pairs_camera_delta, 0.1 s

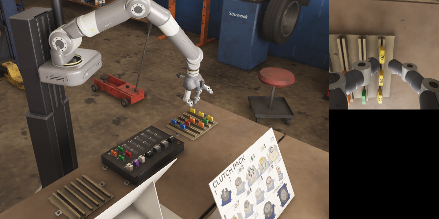R 154 -41 1815, 5 81 58, 66 -46 59, 13, tips 0 -20 176, 30 125 157, 0 17 178, -30 125 157. Base. Camera 983, 2 -86 -52

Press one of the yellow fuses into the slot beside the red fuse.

position x=+0 y=+6 z=+2 rotation rx=+0.1 ry=+0.2 rz=-0.6 grip=+1 thumb thumb_x=+0 thumb_y=+0 thumb_z=+0 index index_x=+0 index_y=+0 index_z=+0 middle middle_x=+0 middle_y=+0 middle_z=+0 ring ring_x=+0 ring_y=-1 ring_z=+0
